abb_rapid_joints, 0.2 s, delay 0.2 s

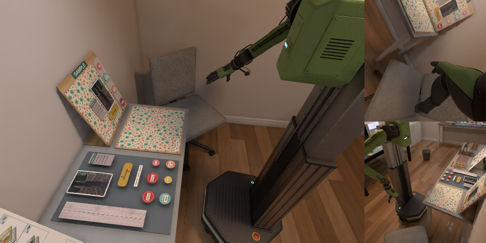R joints -48 64 110 -31 31, 282 -455 90, 3 -45 -89, 94 32 -13, 96, tips 15 6 124, 27 143 98, 4 132 119, -16 133 108. Torso joints 856. Base. Camera 346 649 761, 11 -71 -69, -98 -19 4
MoveAbsJ [-48.5,63.6,109.7,-30.5,30.9], vmax, fine, tool0;
g_MoveTo 96.0;
Set_thumb [15.2,5.8,124.5];
Set_index [26.7,142.9,98.1];
Set_middle [3.7,131.7,118.8];
Set_ring [-15.7,133.3,108.3];
Set_torso [855.8];
Set_base [0.0,0.0,0.0];

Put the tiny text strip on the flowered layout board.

MoveAbsJ [-48.3,63.3,109.8,-30.6,30.6], vmax, fine, tool0;
Set_thumb [15.1,5.9,124.5];
Set_index [26.9,146.1,93.9];
Set_middle [3.8,131.6,118.9];
Set_ring [-15.6,133.4,108.3];
Set_base [5.2,0.2,4.3];
